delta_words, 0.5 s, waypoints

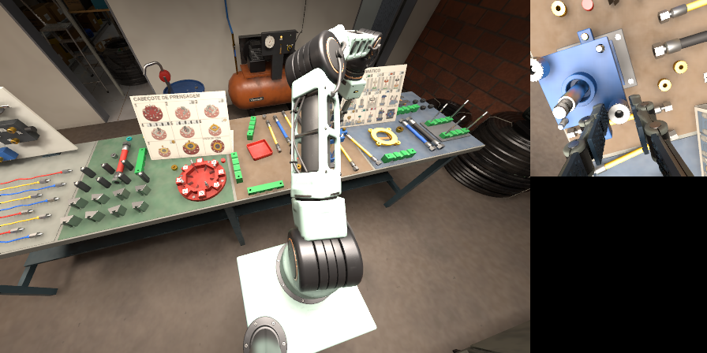R 312 490 654, 0 100 0, -22 0 98, 29. Base. Camera 700, 0 82 58, 100 0 0

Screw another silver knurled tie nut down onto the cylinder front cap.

R right 1 up 1 near 1 ccw 68 B500500500
